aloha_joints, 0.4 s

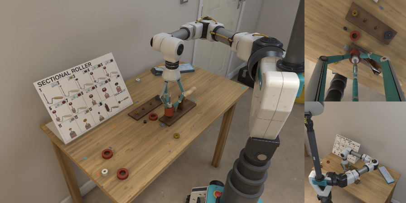R joints 91 51 -84 120 -91 94 5, 411 -146 886, 0 -1 -100, -44 -90 0, 35, tips 0 -23 199, 21 12 199, -21 12 199. Torso joints 286. Base. Camera 240 731 1555, 23 -77 -59, -96 -29 1
[1.593, 0.898, -1.475, 2.101, -1.592, 1.637, 0.080, 0.20, 0.000, -0.023, 0.199, 0.021, 0.012, 0.199, -0.021, 0.012, 0.199, 0.286, 0.000, 0.000, 0.000]

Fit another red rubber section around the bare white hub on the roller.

[1.655, 0.895, -1.464, 2.098, -1.529, 1.669, 0.097, 0.25, 0.000, -0.031, 0.199, 0.026, 0.015, 0.199, -0.026, 0.015, 0.199, 0.286, 0.000, 0.000, 0.000]
